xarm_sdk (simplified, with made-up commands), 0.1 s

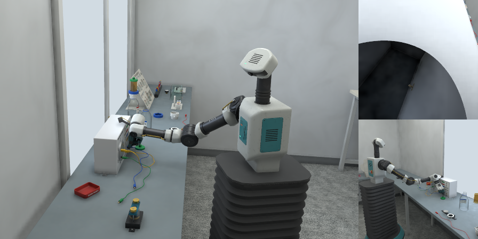R 536 -597 31, 28 8 -96, -30 -94 -17, 10, tips 18 29 107, 17 65 108, 6 43 70, -10 41 61, -22 40 55. Base. Camera 687 1400 896, -21 -93 -32, -98 20 5
arm.set_servo_cartesian([536.0, -596.9, 31.1, -170.1, -14.1, -20.3])
arm.set_gripper_position(88)
arm.move_thumb(17.6, 29.0, 106.6)
arm.move_index(17.5, 64.8, 107.7)
arm.move_middle(6.2, 43.0, 70.3)
arm.move_ring(-9.8, 41.1, 60.6)
arm.move_little(-21.9, 39.7, 54.7)
base.move(0.0, 0.0, 0.0)

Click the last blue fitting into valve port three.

arm.set_servo_cartesian([533.8, -597.5, 35.8, -170.1, -14.1, -20.3])
arm.set_gripper_position(85)
arm.move_thumb(17.4, 29.4, 106.8)
arm.move_index(17.0, 64.5, 107.7)
arm.move_middle(6.2, 44.0, 74.3)
arm.move_ring(-9.8, 40.1, 65.6)
arm.move_little(-21.2, 39.0, 57.6)
